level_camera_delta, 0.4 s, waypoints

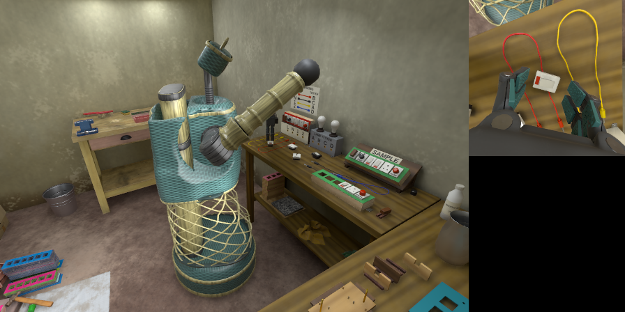R 216 636 1562, 0 100 0, 10 0 99, 72. Base. Camera 1444, -2 44 90, 100 4 0

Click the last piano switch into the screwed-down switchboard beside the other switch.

R499531500
